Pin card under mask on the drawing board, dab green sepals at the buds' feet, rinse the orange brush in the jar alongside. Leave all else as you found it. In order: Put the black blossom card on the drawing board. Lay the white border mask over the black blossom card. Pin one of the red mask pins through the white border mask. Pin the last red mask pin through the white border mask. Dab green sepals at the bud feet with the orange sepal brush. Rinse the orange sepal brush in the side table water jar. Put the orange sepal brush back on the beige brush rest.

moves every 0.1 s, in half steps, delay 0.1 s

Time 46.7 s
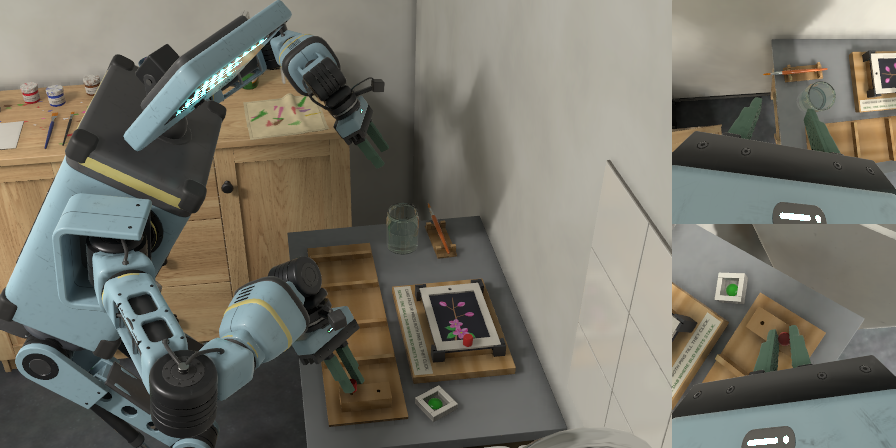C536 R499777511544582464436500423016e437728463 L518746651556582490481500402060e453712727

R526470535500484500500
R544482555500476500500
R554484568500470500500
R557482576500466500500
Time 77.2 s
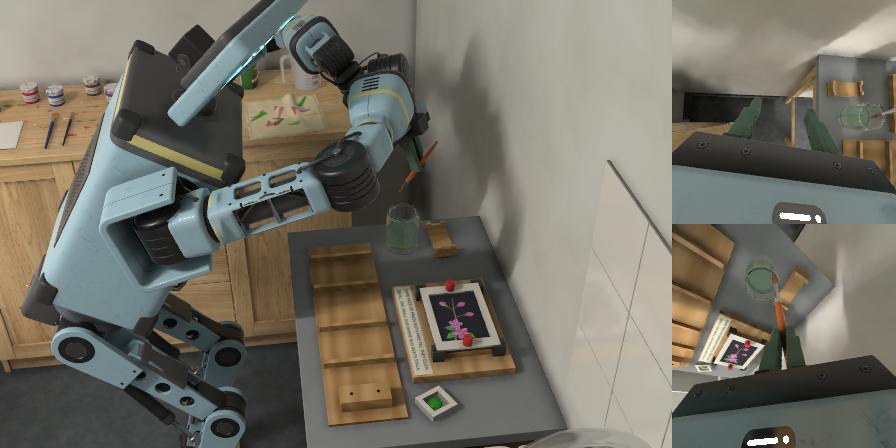C536 R536740628527596493557490581008e497699559 L523746683557582496493500400060e451711750

R508516508521520519500
R508518508522520521500
R510520509520520522500
R510522509522520521500
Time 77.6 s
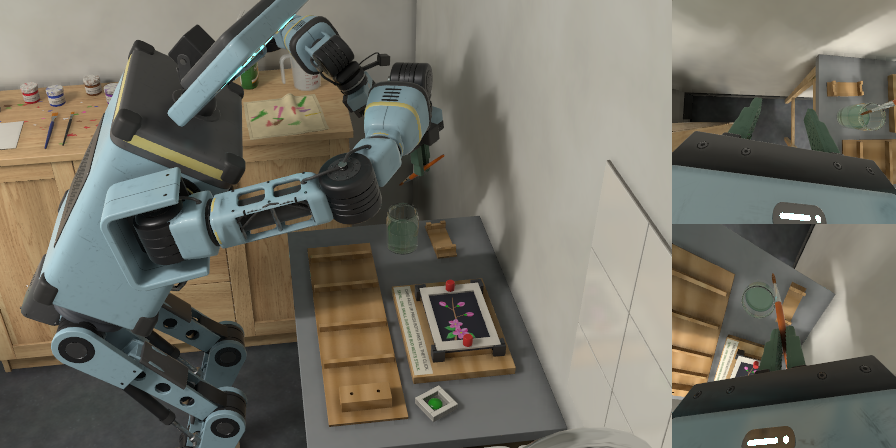C536 R537743630511599507571487569008e499705558 L523746683557582496493500400060e451711750

R508526509522520521500
R510528509522520521500
R510532509522520521500
R510534509522520521500
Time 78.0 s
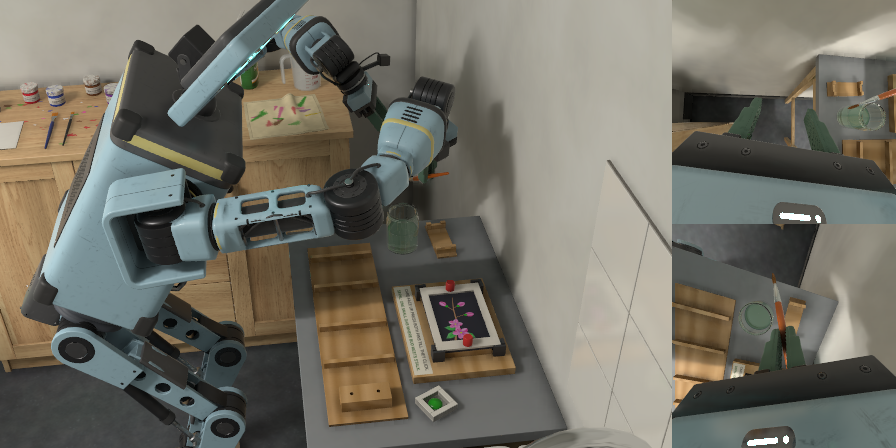C536 R540749632497597523582489556008e500712556 L523746683557582496493500400060e451711750

R510538509520520522500
R512540508521520519500
R512546508521520519500
R512548508522520521500
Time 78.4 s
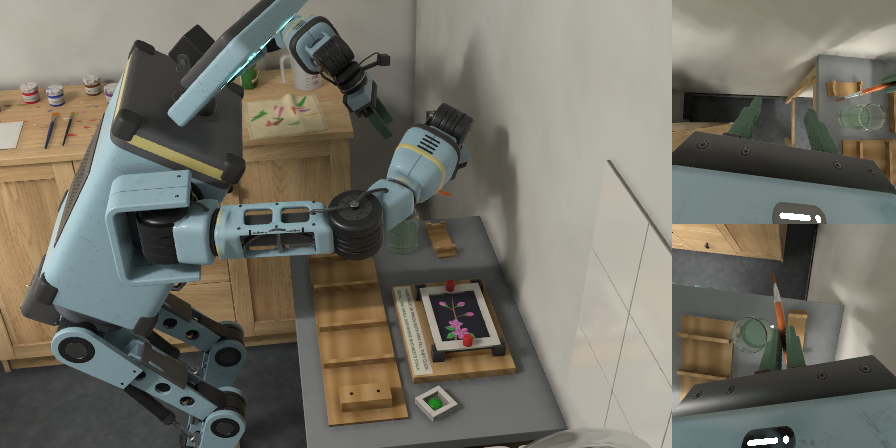C536 R542758633487591540591495541008e501721554 L523746683557582496493500400060e451711750

R511552510522520521500
R513554510522520521500
R513556510522520521500
R512556508520518520500
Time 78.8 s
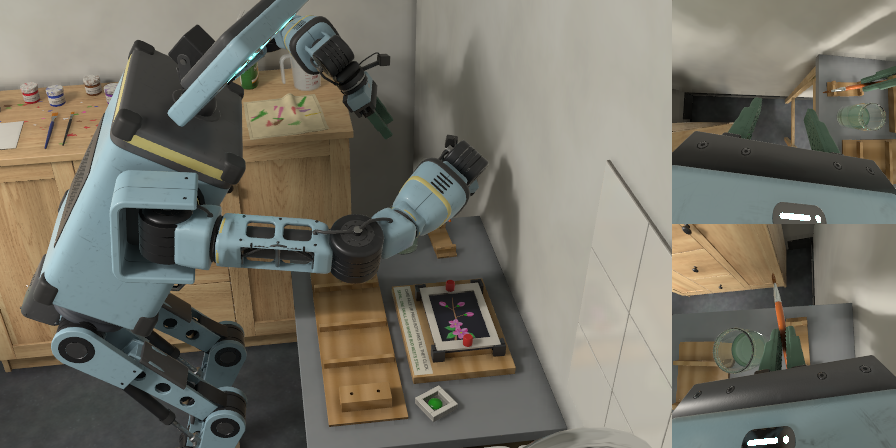C536 R545770636480580557596505526008e500733551 L523746683557582496493500400060e451711750

R511550506516516517500
R509538505514512511500
R506522504509508505500
R503508501503504503500
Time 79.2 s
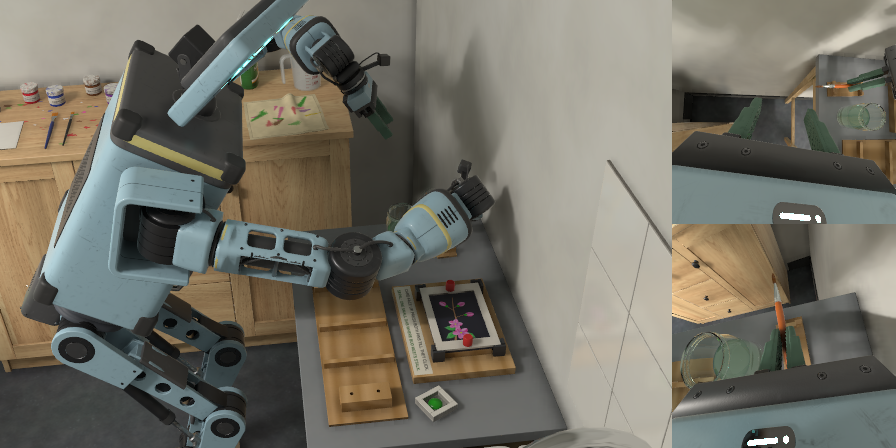C536 R547780637479570568598513517008e498743551 L523746683557582496493500400060e451711750

R500500500
hold
hold
hold
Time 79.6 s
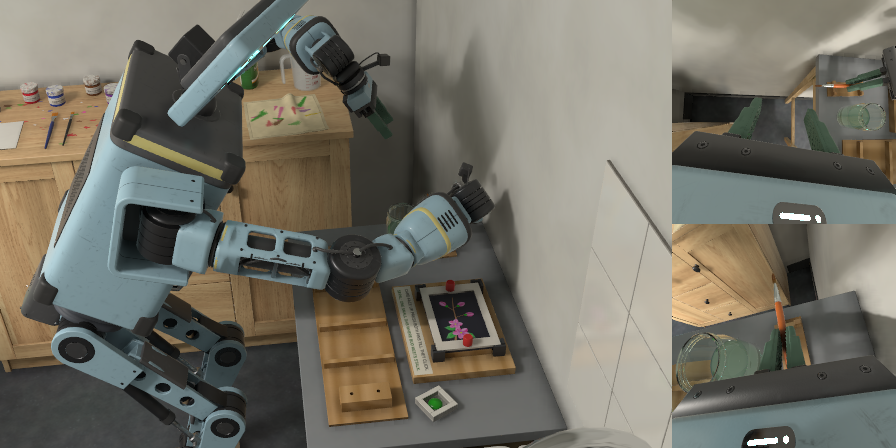C536 R547780637479570569598514516008e498744551 L523746683557582496493500400060e451711750

R500518500
R502534499
R500532500
R500520500
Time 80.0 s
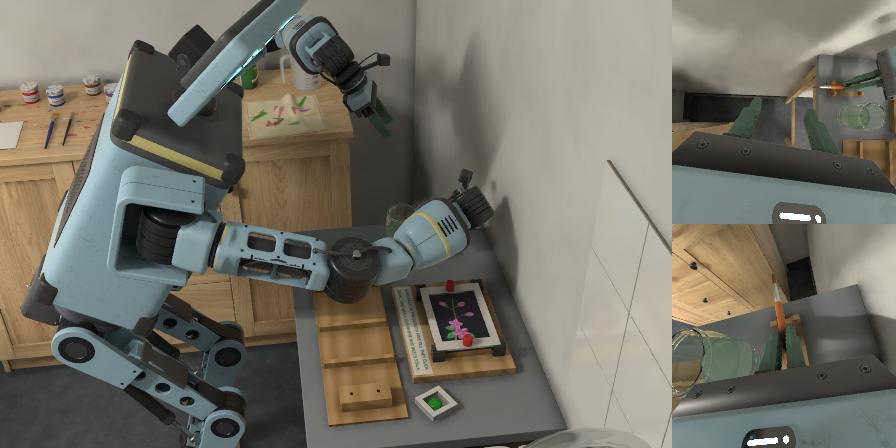C536 R547785637479570569598514516008e497745552 L523746683557582496493500400060e451711750

R500510500
R500504500
hold
hold
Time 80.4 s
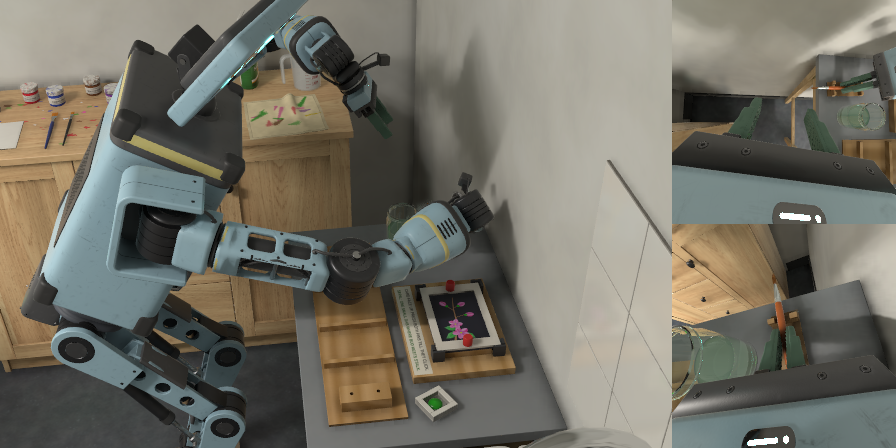C536 R547786637479570568598514516008e497746552 L523746683557582496493500400060e451711750

R500504500500500500518
hold
R500502500
hold
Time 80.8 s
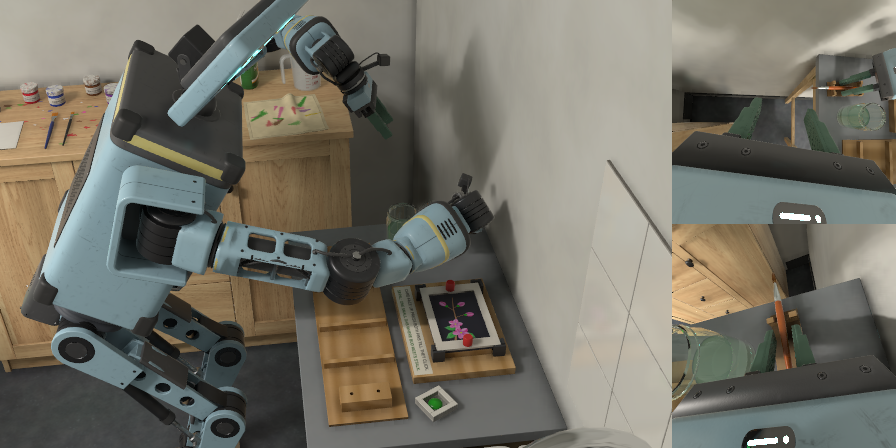C536 R547787637479570568598514516026e497747552 L523746683557582496493500400060e451711750

R499490498
R501476493
R503458488
R505442482500504500500
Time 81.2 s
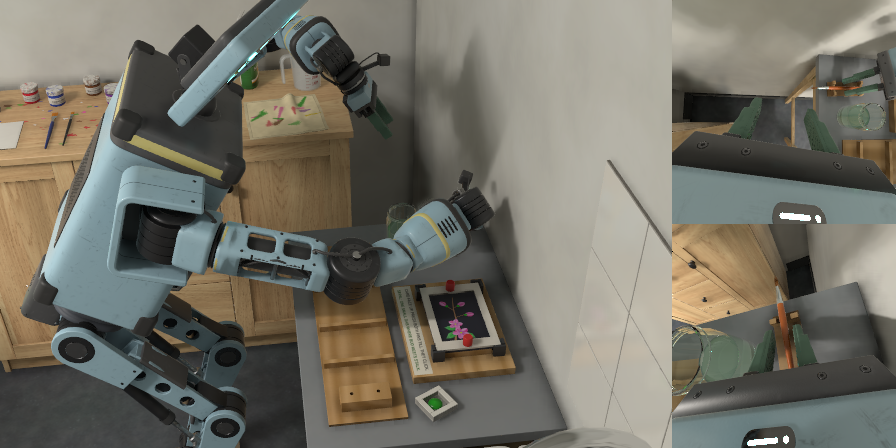C536 R548783636479570568598514516026e497746551 L523746683557582496493500400060e451711750

R506430478498510501534
R507420475497514499500
R507416475497514499500
R508418477496516500500
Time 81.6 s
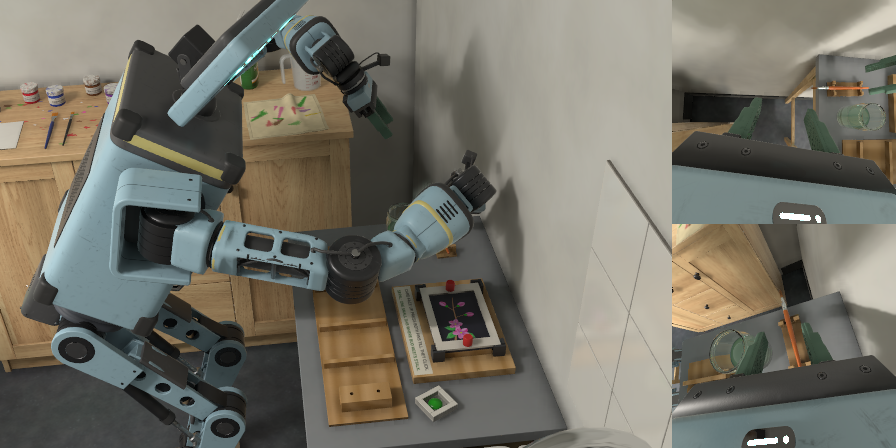C536 R549767631485571569599513508056e498739544 L523746683557582496492500400060e451711750

R505432482496514500500
R503452488498510501500
R503474492
R500490496500502500500
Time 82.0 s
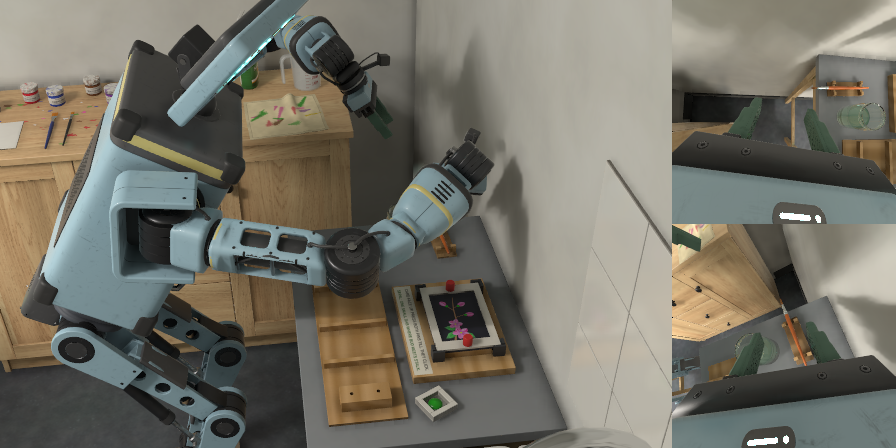C536 R550754627491572569599514498060e499731539 L523746683557582496493500400060e451711750

hold
R500500500
hold
hold
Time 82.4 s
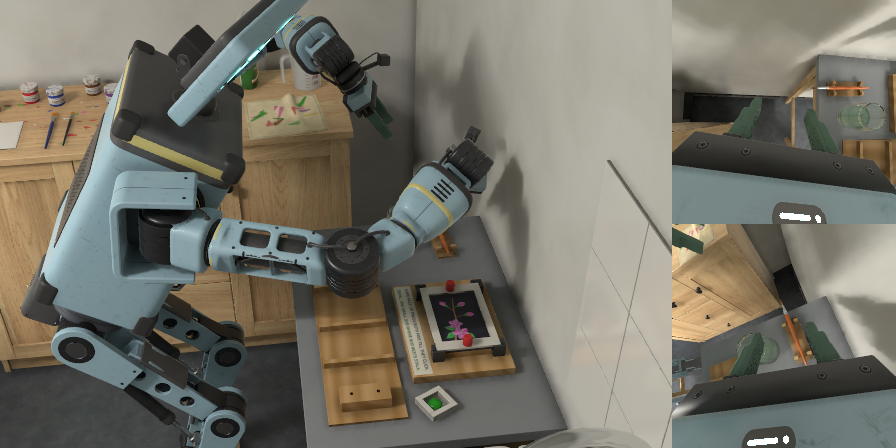C536 R550753627492572569599514498060e498731539 L523746683557582496493500400060e451711750

hold
hold
hold
hold
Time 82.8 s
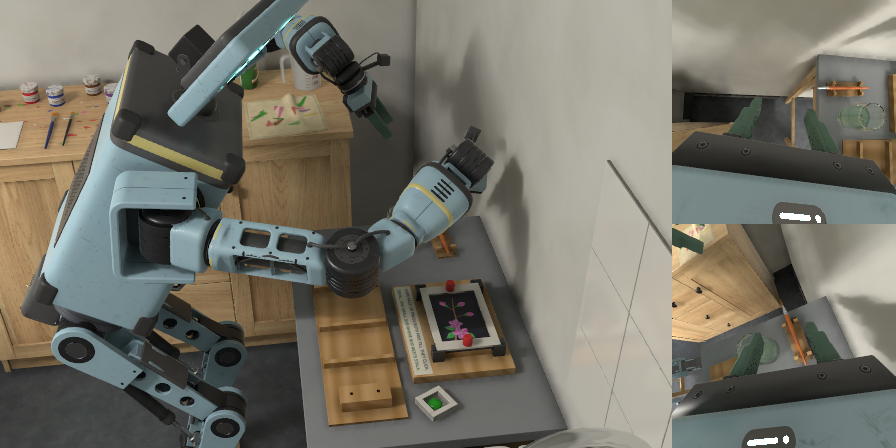C536 R550753627492572569599514498060e498731539 L523746683557582496493500400060e451711750

hold
hold
hold
hold
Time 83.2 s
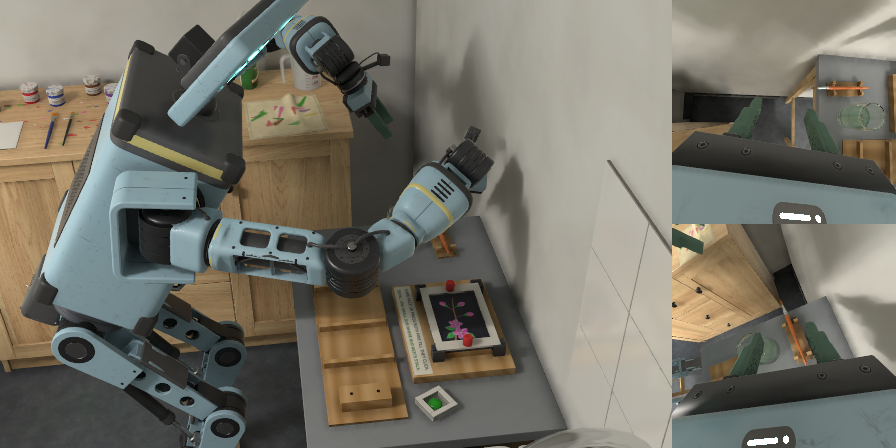C536 R550753627492572569599514498060e498731539 L523746683557582496493500400060e451711750

hold
hold
hold
hold
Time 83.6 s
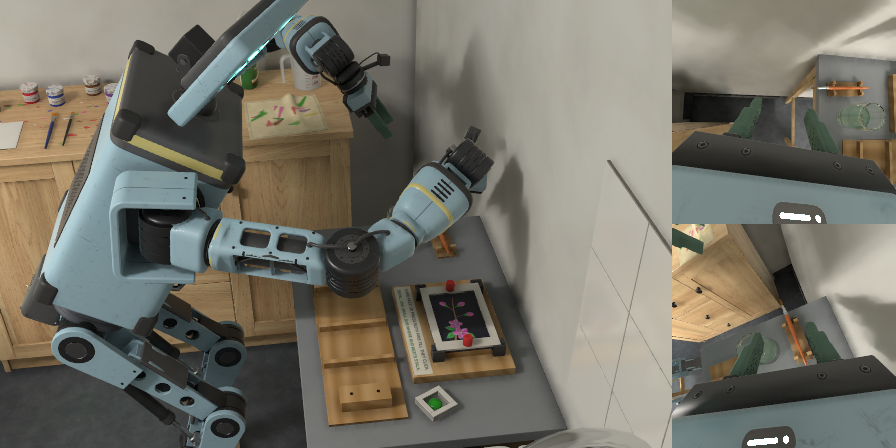C536 R550753627492572569599514498060e498731539 L523746683557582496493500400060e451711750

done
